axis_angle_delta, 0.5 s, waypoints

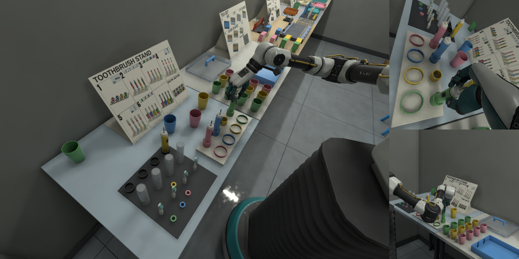R 440 -371 118, 1 2 -100, 78 63 2, 20, tips 14 29 125, 24 64 125, 5 64 124, -10 43 56, -22 42 51. Base. Camera 516 319 643, 9 -65 -76, -97 -22 8

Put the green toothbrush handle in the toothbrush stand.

position: 0.0 0.0 -0.2; rotation: 0.01 -1.00 -0.06 0.1; gripper: 1.9; thumb: 0.0 -0.1 0.0; index: 0.0 0.1 0.0; middle: 0.0 0.1 0.0; ring: 0.0 0.0 0.0; little: 0.1 -0.1 0.0
base: 0.0 0.0 0.0
